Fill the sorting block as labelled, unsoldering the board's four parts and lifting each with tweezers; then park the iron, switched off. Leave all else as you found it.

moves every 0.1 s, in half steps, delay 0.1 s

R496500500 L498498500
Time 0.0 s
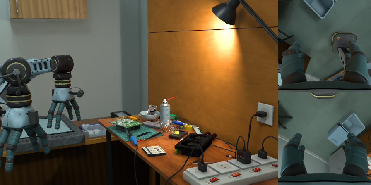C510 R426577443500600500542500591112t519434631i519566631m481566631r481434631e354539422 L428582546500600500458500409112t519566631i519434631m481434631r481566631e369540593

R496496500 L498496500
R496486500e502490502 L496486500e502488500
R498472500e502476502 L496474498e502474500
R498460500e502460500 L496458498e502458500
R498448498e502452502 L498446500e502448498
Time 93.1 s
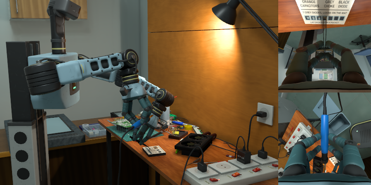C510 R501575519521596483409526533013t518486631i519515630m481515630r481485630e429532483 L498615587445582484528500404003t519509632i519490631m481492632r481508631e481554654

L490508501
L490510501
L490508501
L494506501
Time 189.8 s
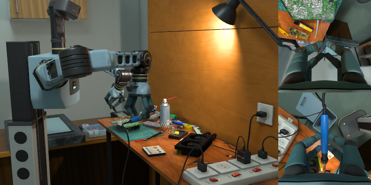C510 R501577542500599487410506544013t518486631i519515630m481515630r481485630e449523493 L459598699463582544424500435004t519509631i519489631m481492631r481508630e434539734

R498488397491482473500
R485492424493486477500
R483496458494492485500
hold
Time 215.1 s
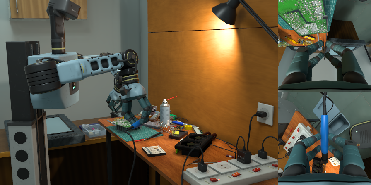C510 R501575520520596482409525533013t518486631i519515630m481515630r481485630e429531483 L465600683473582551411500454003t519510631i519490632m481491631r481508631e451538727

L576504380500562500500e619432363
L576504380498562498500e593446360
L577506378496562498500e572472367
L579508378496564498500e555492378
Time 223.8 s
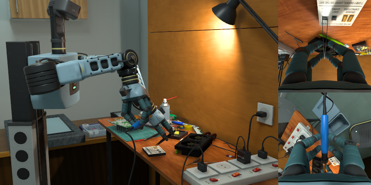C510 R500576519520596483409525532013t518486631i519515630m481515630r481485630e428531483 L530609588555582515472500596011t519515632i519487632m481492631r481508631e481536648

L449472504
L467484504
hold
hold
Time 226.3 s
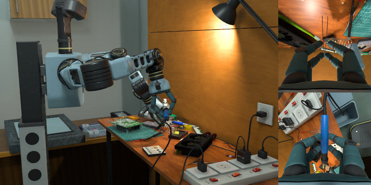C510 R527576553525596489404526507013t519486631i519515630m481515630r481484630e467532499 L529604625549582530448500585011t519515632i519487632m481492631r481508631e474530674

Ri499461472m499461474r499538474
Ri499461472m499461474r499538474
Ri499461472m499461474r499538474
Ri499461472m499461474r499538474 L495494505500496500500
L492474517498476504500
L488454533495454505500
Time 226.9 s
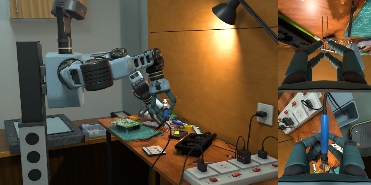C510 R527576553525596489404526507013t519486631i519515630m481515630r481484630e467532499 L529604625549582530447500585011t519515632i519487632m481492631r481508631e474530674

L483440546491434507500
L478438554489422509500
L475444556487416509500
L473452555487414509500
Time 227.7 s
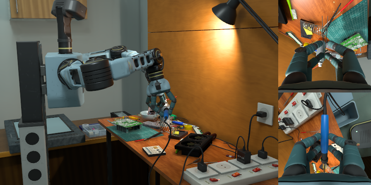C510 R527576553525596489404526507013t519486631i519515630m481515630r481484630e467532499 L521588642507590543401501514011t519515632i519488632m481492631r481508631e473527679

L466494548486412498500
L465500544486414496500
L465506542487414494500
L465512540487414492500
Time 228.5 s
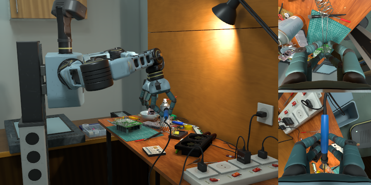C510 R527576553525596489404526507013t519486631i519515630m481515630r481484630e466532499 L510590656480597516440501420011t519515632i519488632m481492631r481508631e467530702

L472542519495414487500
L472548513498414486500
L475556507498414486500
L478560501500414486500e476516533
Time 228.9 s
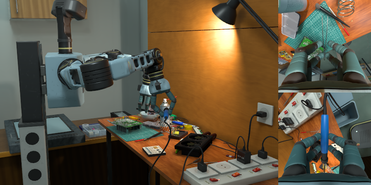C510 R527576553525596489404526507013t519486631i519515630m481515630r481484630e466532499 L505598659483599503488501401011t519515632i519488632m481492631r481508631e462534713

L483566494502414486500
L486572486504416486500
L492578479506418487500
L497578473508424487500
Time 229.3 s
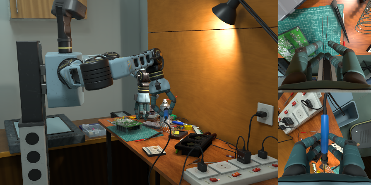C510 R527576553525596489404526507013t519486631i519515630m481515630r481484630e466531499 L502609658492600497540501408011t519515632i519488632m481492631r481508631e459537717

L499574474507438491500
L499564478505456493500
L497552488502474496500
L498538496
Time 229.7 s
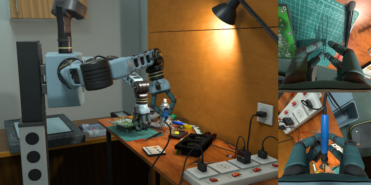C510 R527576553525596489404526507013t519486631i519515630m481515630r481484630e466531499 L502623653499600500573501431011t519515632i519488632m481492631r481508631e461543713

L498522500
hold
hold
R495498505500502500500 Lt500499500m500503498r500498498
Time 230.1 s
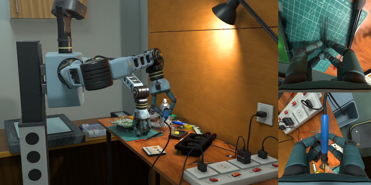C510 R527576553525596489404526507013t519486631i519515630m481515630r481484630e466531499 L502628653500600500576501435011t519515632i519488632m481492631r481508631e462545712

R484492530496516504500 Lm500501499r500499499
R471486561491534505500 L498498502t500501500m500499500r500499500
R457486594489548509500 L498482502t500503500i500497500m500498500r500502500
R446490615489556511500 L498464504t500505500i500495500m500496500r500504500
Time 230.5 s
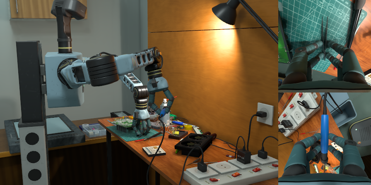C510 R524574559521596484405524518013t519486631i519515630m481515630r481484630e471528502 L502628653500600500576501435011t519515632i519487632m481490631r481509631e462545712

R441498624488558515500e595442614 L493438509500506498500t500511500i500489500m500485500r500515500
R439500626490560515500e586448627 L488418517502514496500t500516500i500483500m500479500r500522500e485452524
R439504626492562517500e573460629 L473404543505524495500t500512500r500518500
R439504628494562517500e562474628 L458398568507534491500t500506499
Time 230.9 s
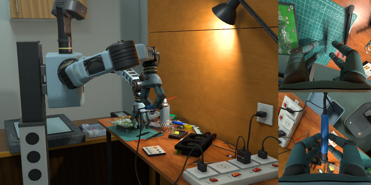C510 R514574580505596472415519549013t519486631i519515630m481515630r481484630e487518520 L501617655501600501573500432037t519528632i519475632m481476632r481524632e461541715

R441508628496564518500e550486625 L443404592509540491500i500496499
R441508628496564518500e539498617 L435416605509544489500
R443510626498564518500e530506608 L430428613509544489500
R443514626500564518500e523516599 L430436617509546489500
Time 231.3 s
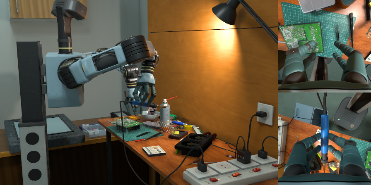C510 R503576603483594471439513578013t519486631i519515630m481515630r481484630e497514542 L492600671510599504554498416046t519531631i519469631m481469631r481531631e447531728

R445516624504564519500e516518590 L428442620509546489500
R445518622506562517500e511522582 L428448620507546489500
R447522623506562517500e508528573 L432454617507542489500
R450526621508562517500e506534567 L439462608505538489500
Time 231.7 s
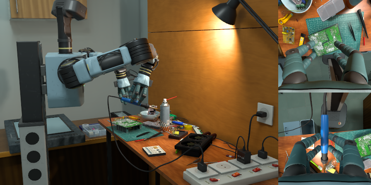C510 R494579625464591481471508595013t519486631i519515630m481515630r481484630e500517559 L480590692519598504529498404046t519531631i519469631m481468631r481531631e418531741

R457530614510558515500e503534557 L453470589505532491500
R466534599511554513500e501530540 L466480568503526492500
R481536574509546511500 L481488540502518496500
R494536550509538509500
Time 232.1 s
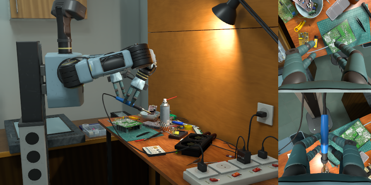C510 R486584646452588499504503600013t519486631i519515630m481515630r481484630e501522570 L473585708526597501510499401046t519531631i519469631m481468631r481531631e392539741

R501526526507524505500
hold
hold
hold
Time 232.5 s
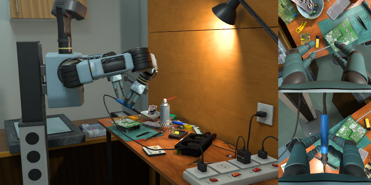C510 R486588651450586508517501599013t519486631i519515630m481515630r481484630e501526572 L472585709526597501508499400046t519531631i519469631m481468631r481531631e389540741

hold
hold
L498498496
L501498494
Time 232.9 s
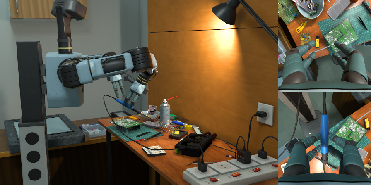C510 R486588651450586509517500599013t519486631i519515630m481515630r481484630e501526572 L472585709526597501508499400046t519531631i519469631m481468631r481531631e389540741

R500498498
hold
hold
hold
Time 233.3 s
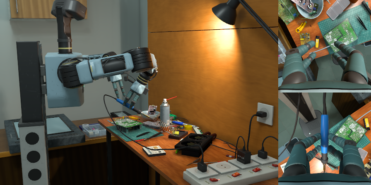C510 R486588651450586509517500598013t519486631i519515630m481515630r481484630e501526572 L473585709526597501508499400046t519531631i519469631m481468631r481531631e390540741

hold
R517512492
R538524488
R554532486
R556534484
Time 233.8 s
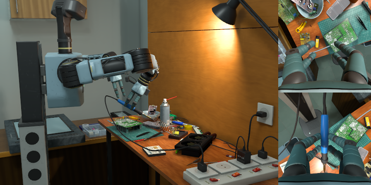C510 R489590650450586509517500598013t519486631i519515630m481515630r481484630e502527572 L472585709526596501508499400046t519531631i519469631m481468631r481531631e390540741

R556534486
R554532486e501522512
R550530488e499518512
R544526489e498516514
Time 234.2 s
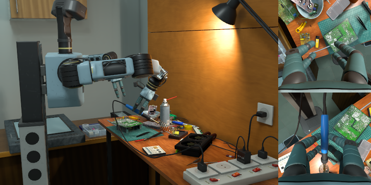C510 R499596648450586509517500598013t519486631i519515630m481515630r481484630e502532572 L473585709526597501508499400046t519531631i519469631m481468631r481531631e389540741

R535522490
R531518492
R529516493
R525514493
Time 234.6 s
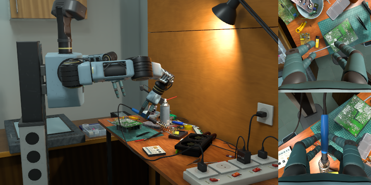C510 R507601647450586509517500598013t519486631i519515630m481515630r481484630e502535574 L473585709526597501508499400046t519531631i519469631m481468631r481531631e389540741

R515510496
R506504497
hold
hold
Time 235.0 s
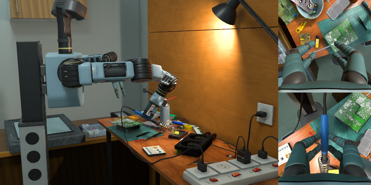C510 R510603646450586509517500598013t519486631i519515630m481515630r481484630e502537576 L473585709526597501508499400046t519531631i519469631m481468631r481531631e389540741

hold
Rt500513495i500478489m500478490r500522490
Rt500499500i500499500m500501500r500501500
Rt500498500i500502500m500502500r500498500
Rt500496500i500504500m500504500r500496500
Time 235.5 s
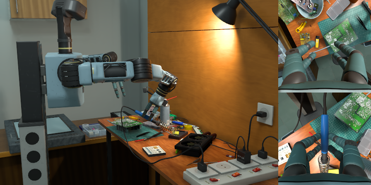C510 R510603646450586509517500598016t519484631i519516631m481517631r481483631e502537576 L473585709526597501508499400046t519531631i519469631m481468631r481531631e389540741

Rt500489500i500510500m500510500r500490500
Rt500485500i500514500m500513500r500484500
Rt500489500r500487500
Rr500494500
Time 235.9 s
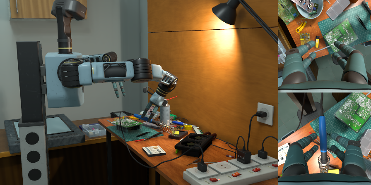C510 R510603646450586509517500598038t519472631i519526631m481527631r481472631e502537576 L472585709526597501508499400046t519531631i519469631m481468631r481531631e389540741

Rm500503500
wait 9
R504488496
R517468494
R527448491
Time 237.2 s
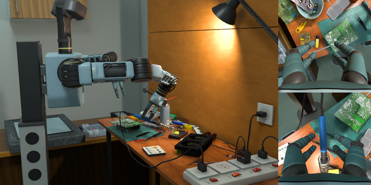C510 R510602646450586509517500598045t519469631i519531631m481531631r481468631e502537576 L473585709526597501508499400046t519531631i519469631m481468631r481531631e389540741

R531432490
R531416479498496496500e498460504
R530398463497490490500e496442485
R531392437496484485500e498434468
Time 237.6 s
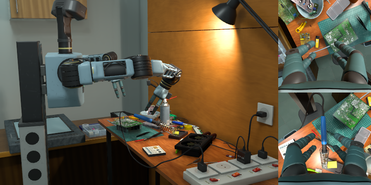C510 R516591644451587508517500599045t519469631i519531631m481531631r481469631e501533576 L473585709526597501508499400046t519531631i519469631m481468631r481531631e389540741

R532398413496482483500e498434445
R535416391494480483500e496444429
R538434378494480481500e493452419
R540450368494480481500e490462410
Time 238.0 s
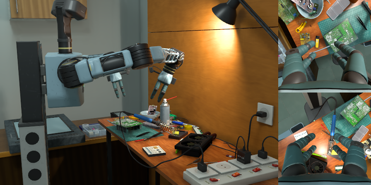C510 R522574631459591502507501600045t519469631i519531631m481531631r481469631e501521566 L472585709526596501508499400046t519531631i519469631m481468631r481531631e389540741

R540462364494478479500e487470408
R540472362496478479500e483478405
R540482362496478479500e479488405
R541490360496478479500e475498404
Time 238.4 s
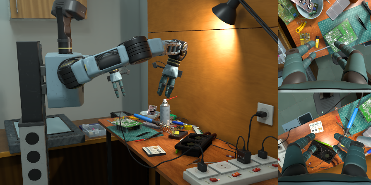C510 R530566608471596496495503600045t519469631i519531631m481531631r481469631e499515549 L473585709526597501508499400046t519531631i519469631m481468631r481531631e389540741

R539498358496478479500e469502406
R539504358498478480500e465508407
R539508360498478480500e460514411
R539512360499478478500e458524413
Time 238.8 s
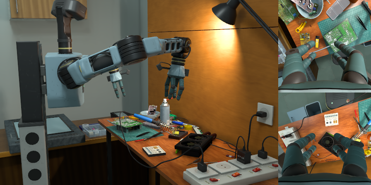C510 R537565583485599492483505598045t519469631i519531631m481531631r481469631e493515532 L473585709526597501508499400046t519531631i519469631m481468631r481531631e389540741

R539518360501480478500e455528418
R538524362501480478500e451532422
R538530362503478478500e452536430
R538536362503478478500e449538436
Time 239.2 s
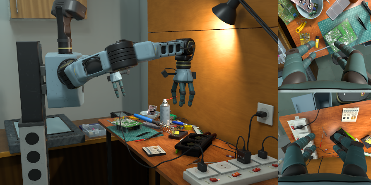C510 R545568559499600492471507596045t519469631i519531631m481531631r481469631e485519516 L473585709526597501508499400046t519531631i519469631m481468631r481531631e389540741

R538540363503478478500
R538546365503480478500
R537552369503480478500
R537560371505480478500
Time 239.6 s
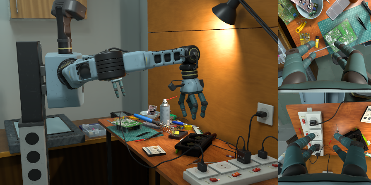C510 R552575535512599495460509591045t519469631i519531631m481531631r481469631e476526506 L473585708526597501508499400046t519531631i519469631m481468631r481531631e389540741

R537568375505480478500
R534580381507480479500
R533590389507482479500
R527600403506484481500
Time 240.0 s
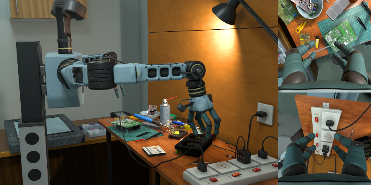C510 R559586513524597502450511586045t519469631i519531631m481531631r481469631e470533501 L473585708526596501508499400046t519531631i519469631m481468631r481531631e389540741

R523602422504484482500
R514596445504486484500
R510580465502490486500e513516506
R505556478501494490500e511510505
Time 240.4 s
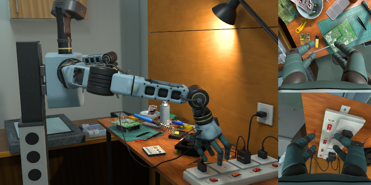C510 R564604499532594509443512581045t519469631i519531631m481531631r481469631e471537501 L473585708526597501508499400046t519531631i519469631m481468631r481531631e390540741

Re508504503
R498512496
hold
hold
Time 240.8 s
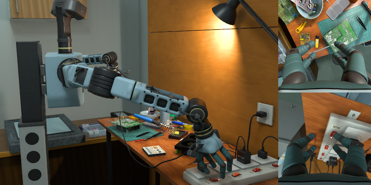C510 R565611496536593510441514579045t519469631i519531631m481531631r481469631e472538502 L473585708526597501508499400046t519531631i519469631m481468631r481531631e389539741

hold
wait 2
R496498504
hold
hold
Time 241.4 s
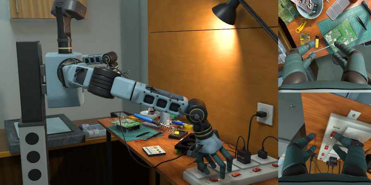C510 R565611496536593510441514579045t519469631i519531631m481531631r481469631e472538502 L473585708526597501508499400046t519531631i519469631m481468631r481531631e390539741

hold
R507512505
R517524508
R519532510
R515528506
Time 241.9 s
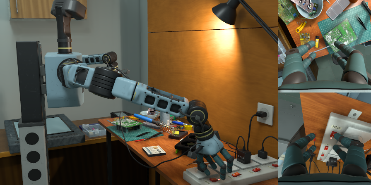C510 R566613497536593510441514579045t519469631i519531631m481531631r481469631e474539503 L472585708526597502508499400046t519531631i519469631m481468631r481531631e390539741

R506518503
R500504500500500498500
R490478499
R483452492i500501501
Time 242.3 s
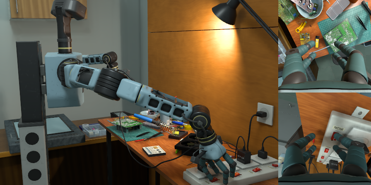C510 R568617498536593510441514579045t519469631i519531630m481531631r481469631e477540505 L472585708526596501508499400046t519531631i519469631m481468631r481531631e390539741

R476424479
R471408470
R452400482
R429402506
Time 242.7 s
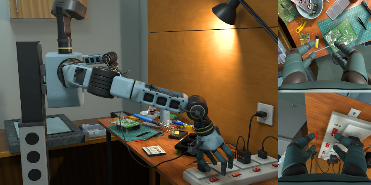C510 R565606495537592510441515579046t519469631i519532631m481531631r481469631e470538501 L473585708526597501508499400046t519531631i519469631m481468631r481531631e389539741

R407416537
R396432562e399534468
R394448580e408542477
R397460591e421542487
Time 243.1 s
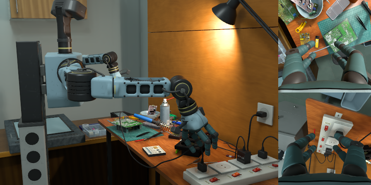C510 R550591499537592510441515580046t519469631i519532631m481531631r481469631e453540493 L473585708526597501508499400046t519531631i519469631m481468631r481531631e390539741

R398470599e432538494
R401474603
R405480608
R411486610
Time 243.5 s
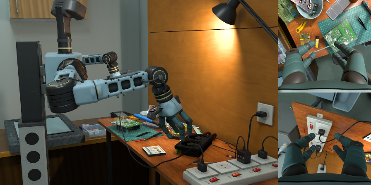C510 R533585516538592509442516580046t519469631i519532631m481531631r481469631e439548492 L473585708526597501508499400046t519531631i519469631m481468631r481531631e390539741

R421494610502498504500
R434500603e498502500
R454504587e512500499
R470506567
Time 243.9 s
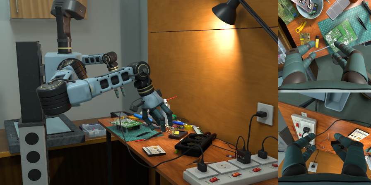C510 R519583535537592509441516580046t519469631i519532631m481531631r481469631e435549492 L472585708526597501508499400046t519531631i519469631m481468631r481531631e390539741

R483506540
hold
hold
hold
